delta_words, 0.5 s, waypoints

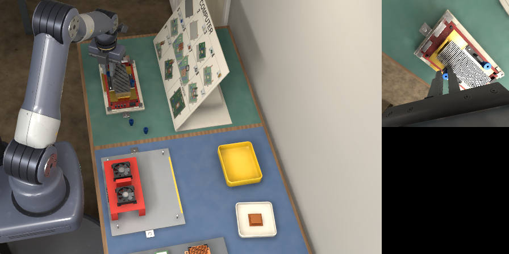R -196 1390 1257, 0 100 0, 95 0 -31, 13. Base. Camera 2269, 5 80 60, 100 -6 0

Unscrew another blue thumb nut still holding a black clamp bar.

R left 5 down 1 near 2 ccw 68 close 3
